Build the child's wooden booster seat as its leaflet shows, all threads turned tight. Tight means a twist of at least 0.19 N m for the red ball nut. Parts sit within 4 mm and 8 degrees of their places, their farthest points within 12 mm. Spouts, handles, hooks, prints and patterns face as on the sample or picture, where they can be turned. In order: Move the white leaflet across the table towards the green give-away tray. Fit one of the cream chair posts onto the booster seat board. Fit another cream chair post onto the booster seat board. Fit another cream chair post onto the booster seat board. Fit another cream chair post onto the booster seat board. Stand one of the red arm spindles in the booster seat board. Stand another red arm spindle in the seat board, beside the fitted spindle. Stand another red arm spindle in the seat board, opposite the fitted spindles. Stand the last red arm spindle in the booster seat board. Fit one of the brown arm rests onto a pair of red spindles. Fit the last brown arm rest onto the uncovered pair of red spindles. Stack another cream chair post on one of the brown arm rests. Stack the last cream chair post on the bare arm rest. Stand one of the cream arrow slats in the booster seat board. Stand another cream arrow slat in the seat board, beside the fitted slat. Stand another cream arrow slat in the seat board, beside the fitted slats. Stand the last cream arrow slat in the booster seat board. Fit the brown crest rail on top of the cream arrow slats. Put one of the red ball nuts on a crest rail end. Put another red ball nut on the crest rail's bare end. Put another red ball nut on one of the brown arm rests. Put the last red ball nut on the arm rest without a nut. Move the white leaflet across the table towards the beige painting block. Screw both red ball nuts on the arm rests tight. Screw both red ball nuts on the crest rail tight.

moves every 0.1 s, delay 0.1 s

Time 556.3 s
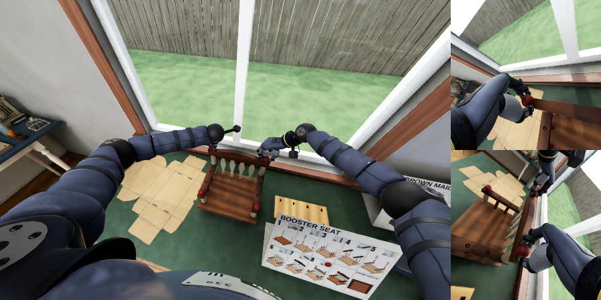C549 R550646362501600499414501550022t515530624i524567625m506567624r490540562l479539556e603583281 L484646380499600500530501405021t516470624i523433625m505434624r490460561l479461556e419587320 E514549

R499500500500536501500i499489497r500500497l500500498e510500491 L500499500500538499500t500486496i499507499m500506498r500499497l500500498
R499500500500536501500t502518494i499490497l500500498 L500499500500538499500t500492498i499504499m500504499l500499498
R499500501500537500500r500501498l500501498 L501499500500539500500t500495499i500502499m500502499l500499498
R500500501500537500500t502517495i498491498m500493498 L501499500500539500500t500497499r499499499l500499499e489481501
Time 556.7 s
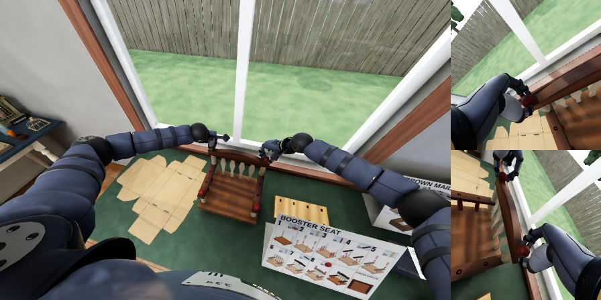C549 R550646361501600500459500591022t515530624i524566625m506567624r491540559l479540553e607584277 L484646380499600500466500406023t515471624i523433625m506433625r490459558l479460553e406580317 E514549

R500499501501535500500t502516495i498492498m500494498r499501498l500501499 L500499500500536499500i500501500r499498500
R500499501501532500500r499501499l500501499 L500499500500532499500t501494499i499503500m500504499
R501499501500530500500t502514496i499493498m499495498 L501499500500530500500t502488497i499505499m500506498
R501499501500529500500r500501499 L501499500500530500500t502487497i499506499r500499499
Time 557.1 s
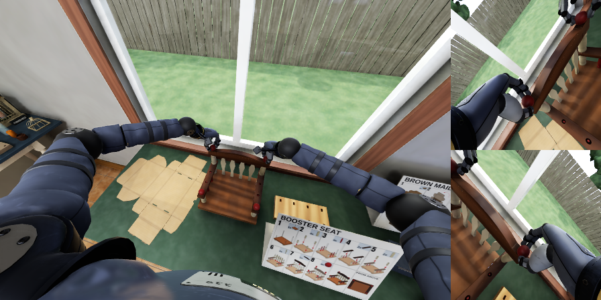C549 R549646361500600501502499600023t515529624i523567625m506567624r490541557l479541552e604589277 L484646380500600500427500432024t514472624i524433625m506433625r490458558l478459552e405574318 E514549

R501500501500530500500r500501499e480507511 L501499500500531500500t501490498i499504499m500504499
R501500501499531500500t502514496 L501499500500531500500l500499499
R501499501499534500500r500501499 L501499500500536500500r500500499e522520504
R502500501499541499500 L501500500500543500500t500491498i500503499
